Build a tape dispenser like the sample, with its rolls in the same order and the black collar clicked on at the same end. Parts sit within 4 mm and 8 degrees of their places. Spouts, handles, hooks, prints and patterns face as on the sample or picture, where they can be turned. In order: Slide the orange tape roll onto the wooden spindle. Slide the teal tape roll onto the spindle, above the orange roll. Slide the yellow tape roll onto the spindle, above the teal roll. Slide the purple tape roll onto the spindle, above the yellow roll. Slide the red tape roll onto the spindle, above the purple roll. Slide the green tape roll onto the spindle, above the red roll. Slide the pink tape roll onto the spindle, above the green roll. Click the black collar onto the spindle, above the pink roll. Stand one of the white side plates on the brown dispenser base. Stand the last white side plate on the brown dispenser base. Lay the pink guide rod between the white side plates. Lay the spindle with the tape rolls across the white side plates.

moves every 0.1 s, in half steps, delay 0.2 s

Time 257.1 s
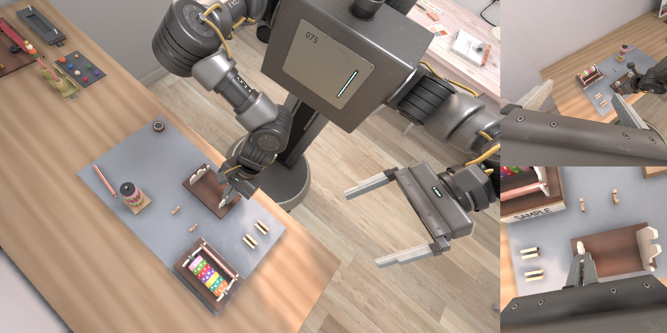C564 R515680303475592468422500563005e486585348 L564597270428564473488527596110e668574273

R500510500
R498514501
R500500500
hold
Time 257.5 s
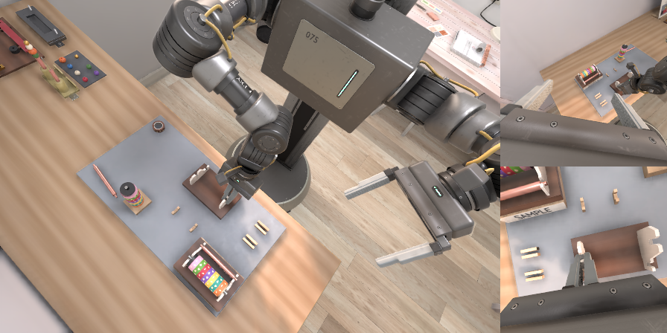C564 R515680303475591468422501563005e486585348 L564597270428564473488527596110e668574273

hold
R498500501
hold
hold
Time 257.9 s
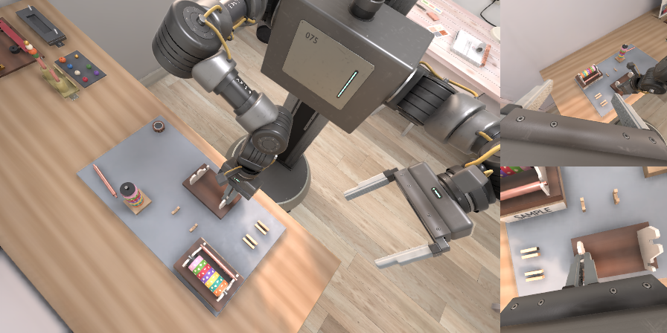C564 R515680303475592469422500563005e486585348 L564597270428564473488527596110e668574273

hold
R500498500501500502500e510494497
R499498498499502503500e514486497
R500500500e517482498
R500504500500500500500e511488499
